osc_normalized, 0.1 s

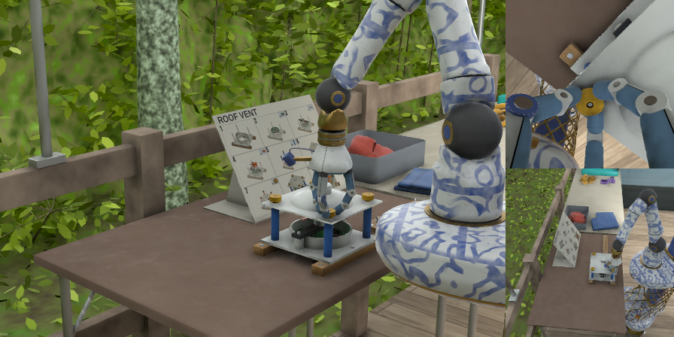R 344 -35 136, 0 0 -100, -18 -98 0, 20, tips 0 -18 146, 18 2 145, -12 14 146. Base. Camera 44 1471 665, 29 -92 -27, -95 -30 0

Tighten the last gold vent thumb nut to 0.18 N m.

[-0.002, 0.000, 0.006, 0.000, 0.000, 0.000, 0.92, -0.006, -0.063, 0.038, 0.112, -0.006, 0.063, -0.064, 0.099, 0.063, 0.000, 0.000, 0.000]
